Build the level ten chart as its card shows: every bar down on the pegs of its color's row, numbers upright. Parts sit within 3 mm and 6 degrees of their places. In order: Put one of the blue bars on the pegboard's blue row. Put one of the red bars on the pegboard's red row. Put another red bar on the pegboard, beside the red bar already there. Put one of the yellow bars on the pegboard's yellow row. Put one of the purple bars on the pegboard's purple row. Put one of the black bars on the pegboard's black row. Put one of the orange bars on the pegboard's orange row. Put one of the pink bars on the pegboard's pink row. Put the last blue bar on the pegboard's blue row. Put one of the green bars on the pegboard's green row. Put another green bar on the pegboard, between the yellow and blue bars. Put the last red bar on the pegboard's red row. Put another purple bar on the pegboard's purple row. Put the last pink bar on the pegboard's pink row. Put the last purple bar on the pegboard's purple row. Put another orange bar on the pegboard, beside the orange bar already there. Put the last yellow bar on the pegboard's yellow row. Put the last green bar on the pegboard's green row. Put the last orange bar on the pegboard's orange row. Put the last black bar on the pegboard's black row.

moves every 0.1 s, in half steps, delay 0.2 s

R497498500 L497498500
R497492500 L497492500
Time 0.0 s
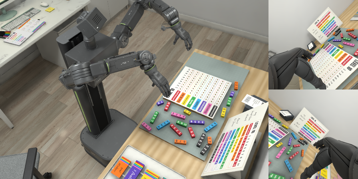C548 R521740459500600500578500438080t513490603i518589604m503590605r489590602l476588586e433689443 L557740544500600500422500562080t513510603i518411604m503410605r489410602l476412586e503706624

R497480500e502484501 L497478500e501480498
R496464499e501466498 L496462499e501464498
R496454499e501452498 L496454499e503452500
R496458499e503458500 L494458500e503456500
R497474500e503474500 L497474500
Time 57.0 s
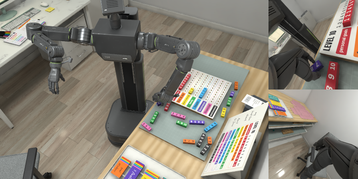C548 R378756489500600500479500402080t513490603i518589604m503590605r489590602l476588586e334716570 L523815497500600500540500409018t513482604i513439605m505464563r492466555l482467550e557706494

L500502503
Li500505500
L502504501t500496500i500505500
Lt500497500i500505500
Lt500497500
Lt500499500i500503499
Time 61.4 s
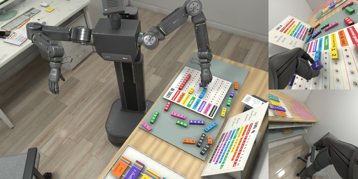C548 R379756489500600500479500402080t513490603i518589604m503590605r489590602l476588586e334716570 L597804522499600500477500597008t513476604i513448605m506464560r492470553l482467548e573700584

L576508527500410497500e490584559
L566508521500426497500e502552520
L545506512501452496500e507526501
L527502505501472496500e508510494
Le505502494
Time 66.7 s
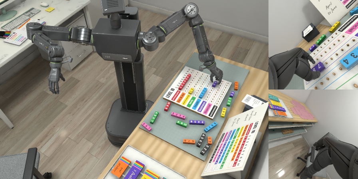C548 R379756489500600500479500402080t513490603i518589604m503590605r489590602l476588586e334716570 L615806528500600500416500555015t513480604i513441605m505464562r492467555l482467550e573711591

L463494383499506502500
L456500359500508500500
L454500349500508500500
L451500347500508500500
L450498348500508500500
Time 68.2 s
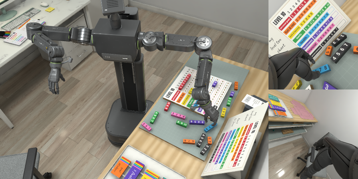C548 R379756489500600500479500402080t513490603i518589604m503590605r489590602l476588586e334716570 L586803437499600501426499567015t513480604i513441605m505464562r492466556l482467550e584736524

L463500383497506497500
L474500418
L487500453
L497498482
L501498496
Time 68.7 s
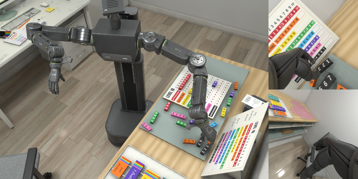C548 R378757489500600500479500402080t513490603i518589604m503590605r489590602l476588586e334716570 L579804414499600501428498570015t513480604i513441605m505464562r492466556l482467550e572742504

hold
hold
L502502501t500501500i500499500
L502518501500498500500
L503536500500496500500
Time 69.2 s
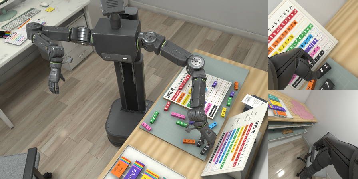C548 R379756489500600500479500402080t513490603i518589604m503590605r489590602l476588586e334716570 L579804413500600500428500570015t513480604i513441605m505464562r492466556l482467550e572743503

L503546500i499500500
L503546500498498499500
L502536501
L500526503
hold
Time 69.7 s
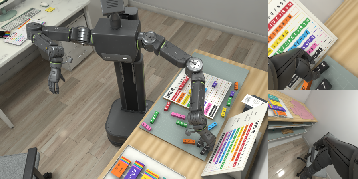C548 R379756489500600500479500402080t513490603i518589604m503590605r489590602l476588586e334716570 L579813412500600500427500568016t513481604i513441605m505464562r492466556l482467550e569746501

hold
hold
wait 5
L499498504t500496500i500505500
L499500504
L497502503i500506500
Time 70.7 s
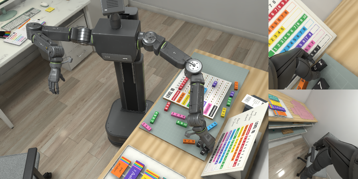C548 R379756489500600500479500402080t513490603i518589604m503590605r489590602l476588586e334716570 L579815412500600500427500568015t513480604i513441605m505464562r492466556l482467550e569747501

L499502502t500497501i500505500
Lt500497501
Lt500496500i500501500
Lt500497499i501505499r500500499
Lt501493497i502509497m500500498r500500497l500500498
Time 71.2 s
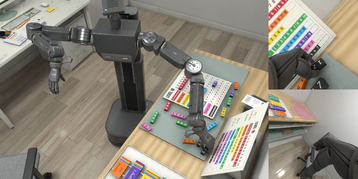C548 R379756489500600500479500402080t513490603i518589604m503590605r489590602l476588586e334716570 L579815412500600500427500568009t513477605i513446606m505464562r492466556l482467550e569747501

Lt500494498m500500497
Lt501493498r500502500l501500498
Lr500502499
Lt501492498
Lr500502499
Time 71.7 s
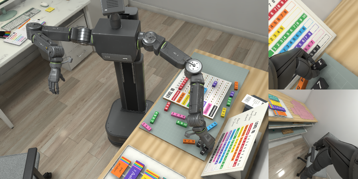C548 R379756489500600500479500402080t513490603i518589604m503590605r489590602l476588586e334716570 L579815412500600500427500568008t513477604i514449605m505464559r492468554l483467548e569747501

hold
Li500507498
hold
hold
hold
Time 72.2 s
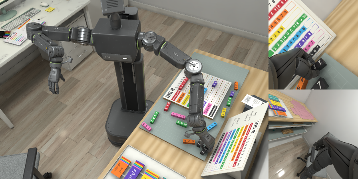C548 R379756489500600500479500402080t513490603i518589604m503590605r489590602l476588586e334716570 L579815412500600500427500568008t513477604i513448605m505464559r492470553l483467547e569747501

hold
L500476503
L499452504
L502436510500498500500
L508436522
L522452555500496500500
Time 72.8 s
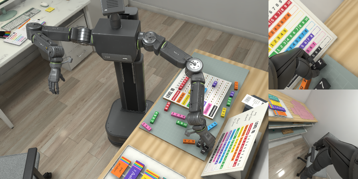C548 R379756489500600500479500402080t513490603i518589604m503590605r489590602l476588586e334716570 L579808413500600500427500568008t513476604i513448605m505464559r492470553l483467547e571745502

L538470589500496500500
L552488619502494501500
L559496635502492501500
L561498642502492501500
L560500644502492501500
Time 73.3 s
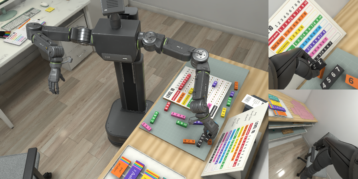C548 R379756489500600500479500402080t513490603i518589604m503590605r489590602l476588586e334716570 L587803431500600499424501565008t513476604i513448605m505464559r492470553l483467547e582738519

L560500644502492501500e530452617
L560500644502490501500e519452618
L560500644502490501500e510458616
L560500644502492501500
L561502642502492501500
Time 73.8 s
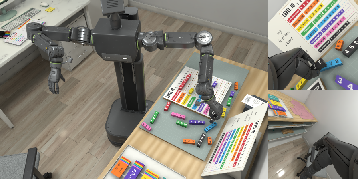C548 R379756489500600500479500402080t513490603i518589604m503590605r489590602l476588586e334716570 L600803461500600499420501560008t513476604i513448605m505464559r492470553l483467547e588728545

L559506638502492501500
L552508622502492501500
L540508599502494501500
L526506566
L513504537
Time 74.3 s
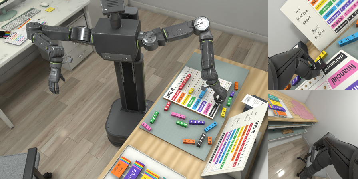C548 R379756489500600500479500402080t513490603i518589604m503590605r489590602l476588586e334715570 L612804489500600500417500556008t513476604i513448605m505464559r492470553l483467547e586719565

hold
L500500506
hold
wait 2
L502500501
L502504501
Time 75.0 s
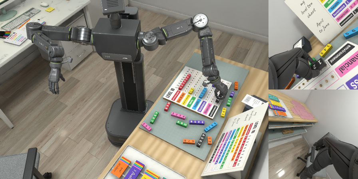C548 R379756489500600500479500402080t513490603i518589604m503590605r489590602l476588586e334715570 L614805494499600500417499555008t513476604i513448605m505464559r492470553l483467547e585718568

L500506503
L499510502
L499512502
L499512502
L499512502
L499512502
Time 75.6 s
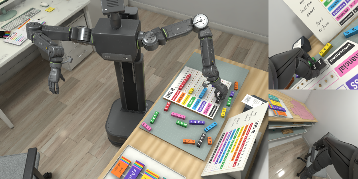C548 R379756489500600500479500402080t513490603i518589604m503590605r489590602l476588586e334715570 L614807494499600500417499555008t513476604i513448605m505464559r492470553l483467547e585719567

L500512503
L500512503
L499512502
L499510502
hold
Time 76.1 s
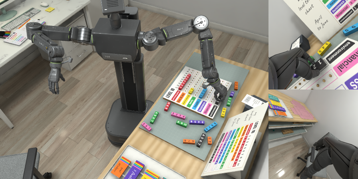C548 R379756489500600500479500402080t513490603i518589604m503590605r489590602l476588586e334715570 L614810494499600500417500555008t513476604i513448605m505464559r492470553l483467547e586720566

L499500502498498499500
hold
hold
hold
Li501507498r500501500
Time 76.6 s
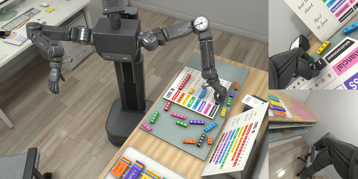C548 R379756489500600500479500402080t513490603i518589604m503590605r489590602l476588586e334715570 L614811494500600500416500555008t513476604i513448605m505464559r492470553l483467547e586721566

Lt500497499i500503499
L499496502t500501500i500499500r500499500
L497494503t500501500r500499500
L497492503t500502500i500498500
L497488503t500502500i500498500
L499476502t500503500i500497500
L499466502t500502500
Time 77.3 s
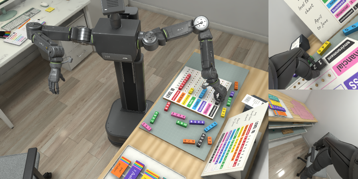C548 R379756489500600500479500402080t513490603i518589604m503590605r489590602l476588586e334715570 L614810494500600500416500555012t513479604i513445605m505464559r492469553l483467547e586720567

L495462496500504500500t500501500
L487466487500508500500i500497500m500500502r500499501l500500501
L465476458500522500500r499498502
L441488427500534500500l500500502
L420496402500548500500m500500501r499498501e512518448
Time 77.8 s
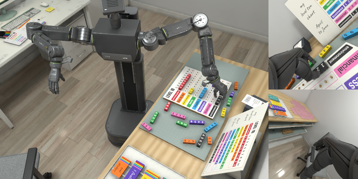C548 R379756489500600500479500402080t513490603i518589604m503590605r489590602l476588586e334715570 L611803490500600500421500561015t513480604i513441605m505464561r492468554l483467548e585717567

L411498389500554500500e514528436
L406498385500556500500l500500501
L406498385500556500500m500499501
L406500385499556502500r500499500
L406500385499556502500
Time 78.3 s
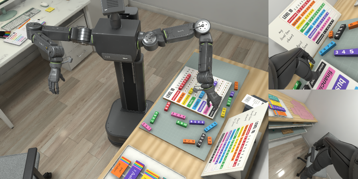C548 R379756489500600500479500402080t513490603i518589604m503590605r489590602l476588586e334715570 L593803468500600501447500585015t513480604i513441605m505464562r491467555l482467550e588722553

L405498383497556500500
L406498385498556499500
L406498385497556500500
L409500387499554502500
L419502401499548502500
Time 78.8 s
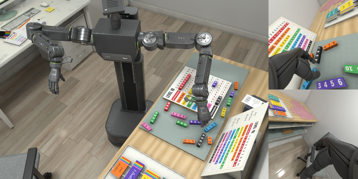C548 R379756489500600500479500402080t513490603i518589604m503590605r489590602l476588586e334715570 L571803440500600501491499600016t513480604i513441605m505463562r491466555l482467550e587732533

L435502419498538499500
L457500448498526499500
L478500474
L492498491497506500500
hold
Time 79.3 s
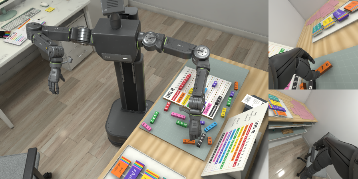C548 R379757489500600500479500402080t513490603i518589604m503590605r489590602l476588586e334715570 L560804426500600501514499599016t513480604i513441605m505463562r491466555l482467550e581740518

hold
hold
L497520503t500502500i500499500
L496538505
L495550506
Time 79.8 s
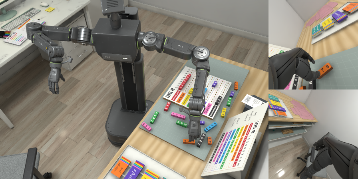C548 R379756489500600500479500402080t513490603i518589604m503590605r489590602l476588586e334715570 L559805425500600500515500599016t513481604i513440605m505463562r491466555l482467550e581740518

L496548505
L499538504
L500526503
L500514503
hold
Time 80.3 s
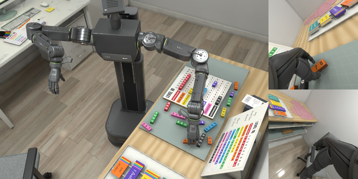C548 R379756489500600500479500402080t513490603i518589604m503590605r489590602l476588586e334715570 L559814426500600500515500599018t513482604i513440605m505463563r491466555l482467550e580743516

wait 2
Lt500498500i499503500
L499500502t500495500i500505500
L499502502i500505500
Lt500496500i500506500
Lt500497500i500505500
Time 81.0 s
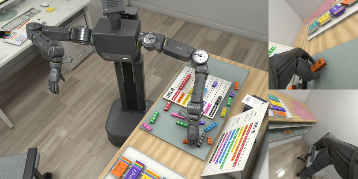C548 R379756489500600500479500402080t513490603i518589604m503590605r489590602l476588586e334715570 L559815426500600500515500599014t513479604i513443606m505463563r491466555l482467550e580743516

Lt500497501
Lt500501500
Lt500496499i501507498m500500499l500500499
Lt500492498i501510497m500500497r500500497l500500498
Lt501491498i501508498
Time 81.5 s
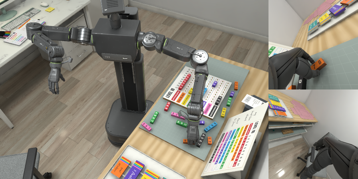C548 R379756489500600500479500402080t513490603i518589604m503590605r489590602l476588586e334715570 L559816426500600500515500599010t513478605i513448606m505463562r491466555l482467550e580743516

Lt501490498i501508498m500500497l501500498
Lm500500497r500500498l501500498
Lr500500498
Lm500500497r500500498l500500498
Lr500502499
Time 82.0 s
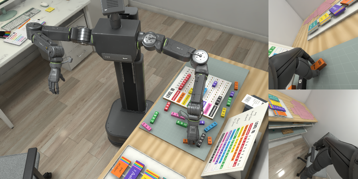C548 R379756489500600500479500402080t513490603i518589604m503590605r489590602l476588586e334715570 L559816426500600500515500599008t513476605i513448606m505463557r492466551l482467546e580743516

Lr500501500
hold
Lr500501501
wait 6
L499476502
L499452504
L501436511500504500500
L504436524500512500500
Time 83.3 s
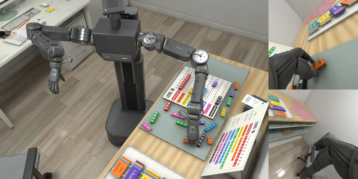C548 R379756489500600500479500402080t513490603i518589604m503590605r489590602l476588586e334715570 L559812426500600500515500599008t513476605i513448606m505463556r492469552l482467545e580742517

L512452560500530500500
L520470600500548500500
L528486635502562501500
L531494653502572501500e526446603
L533498660502576501500e518454604
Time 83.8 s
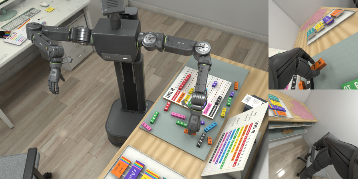C548 R379756489500600500479500402080t513490603i518589604m503590605r489590602l476588586e334715570 L562803444501600500543500590008t513476605i513448606m505463556r492469552l482467545e586733530

L531498662502576501500e510466600
L531498662502576501500e504472598
L531500662502578501500e499480591
L533500663503578503500e495486587
L533500663503578503500e491486579
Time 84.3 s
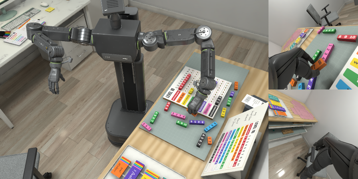C548 R379756489500600500479500402080t513490603i518589604m503590605r489590602l476588586e334716570 L569803475501600499582499557008t513476605i513448606m505463556r492469552l482467545e588725552

L533500663503578503500
L531500662503578503500
L533500663503578500500e482472558
L533500663503576500500e479444540
L533504663503576500500e477420515
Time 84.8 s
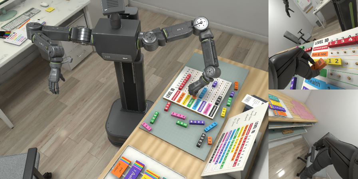C548 R379756489500600500479500402080t513490603i518589604m503590605r489590602l476588586e334715570 L576803510500600499600500503008t513476605i513448606m505463556r492469552l482467545e585721569

L532506658504574501500e478424508
L528508638503566500500e481442505
L523508613503556500500e484454500
L515508575503538500500e491468492
L510506545
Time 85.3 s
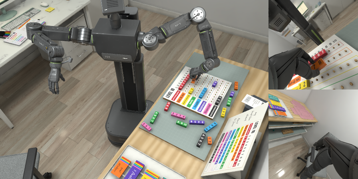C548 R379756489500600500479500402080t513490603i518589604m503590605r489590602l476588586e334715570 L583804541500600499588500453008t513476605i513448606m505463556r492469552l482467545e581707573

L505502519503508500500
hold
L500500503
hold
hold
hold
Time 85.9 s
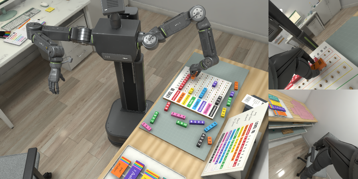C548 R379756489500600500479500402080t513490603i518589604m503590605r489590602l476588586e334715570 L584805547500600500584500445008t513476605i513448606m505463556r492469552l482467545e580705572

hold
L500500500
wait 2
L499502502
L496504502
L496508502
L496510502
L499512502
L499512502
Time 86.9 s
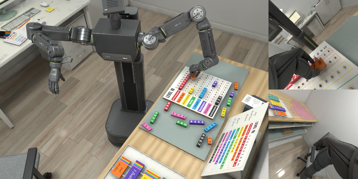C548 R379756489500600500479500402080t513490603i518589604m503590605r489590602l476588586e334715570 L583806547500600500584500446008t513476605i513448606m505463556r492469552l482467545e581706571

L499514502
L499514502
L500514500
L500512500
L500512500
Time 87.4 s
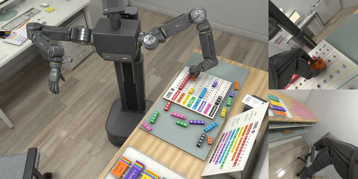C548 R379756489500600500479500402080t513490603i518589604m503590605r489590602l476588586e334715570 L583810547500600500584500446008t513476605i513448606m505463556r492469552l482467545e582708570

hold
hold
hold
Lt501494499i501506499
L502500501t500498500i500502500
L502498501t500501500i500499500
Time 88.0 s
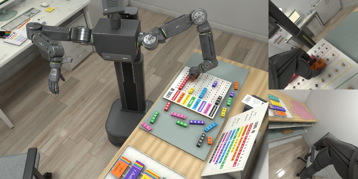C548 R378756489500600500479500402080t513490603i518589604m503590605r489590602l476588586e334715570 L584811546500600500584500445009t513477605i513447606m505463556r492469552l482467545e582709569

L503496500t500501500i500499500
L502492501t500502500i500498500
L500488500t500503500i500498500
L499476502t500504500i500496499
L498468499t500502500i500497499
L494462495498498499500i500497500m500500502r500499501l500500501
L484466484500492500500t500499500m500501503l500500502
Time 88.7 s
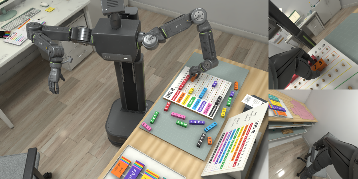C548 R379756489500600500479500402080t513490603i518589604m503590605r489590602l476588586e334715570 L584808546500600500584500445015t512481605i513444606m505463556r492469552l482467545e581706571

L459476455500480500500i500499500m500501503l500500503
L431488424500468500500m500501503r500500501
L407498399500458500500m500501503r500500501
L395500386499452502500i500501500m500500502l500500501
L390500379499450502500m500500502r500499501l500500501
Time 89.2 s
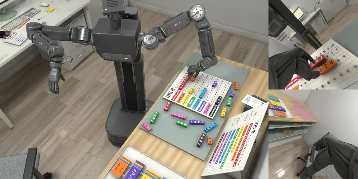C548 R379756489500600500479500402080t513490603i518589604m503590605r489590602l476588586e334715570 L576803537501600500590500457015t513480605i513441606m505464559r492468553l482467548e581705570

L388498378499448502500m500499501l500500501
L388498378499448502500m500499501r500499501
L388498378496448502500m500499501e516528428
L387500376496448502500r500499501e516530419
L386500378496448502500
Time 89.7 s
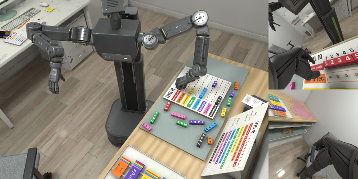C548 R379756489500600500479500402080t513490603i518589604m503590605r489590602l476588586e334715569 L552803511501600502600499493014t513480605i513442606m505464562r492467554l482467549e585711558

L386498378496448502500
L386498378496448502500
L386496378496448502500
L386498378497448503500
L386498378496448502500
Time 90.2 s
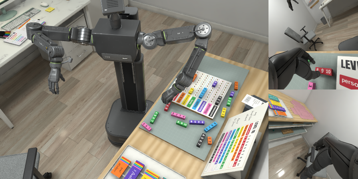C548 R378756489500600500479500402080t513490603i518589604m503590605r489590602l476588586e334715569 L526803482502600502594498534014t513480605i513442606m505463562r492466555l482467550e587722537

L390500379495448503500
L404500393494454500500
L423500412494462500500e449594424
L448500444496474499500e461556447
L470500470
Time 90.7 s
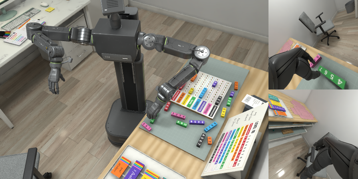C548 R378756489500600500479500402080t513490603i518589604m503590605r489590602l476588586e334716570 L504804458500600502577499564014t513480605i513442606m505463562r492466555l482467550e579749518

L488500490497494500500
L497500497
hold
hold
L496520502t500501500i500498500
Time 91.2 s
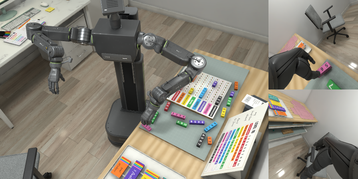C548 R378756489500600500479500402080t513490603i518589604m503590605r489590602l476588586e334716570 L500804453500600500573500569014t513480605i513442606m505463562r492466555l482467550e576752514

L496540502t500502500i500497500
L496552502
L497548503
L499538502
L500528503
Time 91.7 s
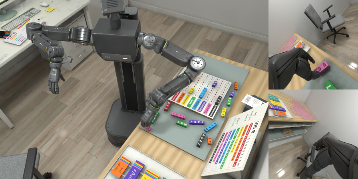C548 R378756489500600500479500402080t513490603i518589604m503590605r489590602l476588586e334716570 L499812453500600500573500569018t512482605i513439606m505463562r492466555l482467550e575756514

L500516503
hold
hold
hold
L502500501500498500500t500495500i499504500
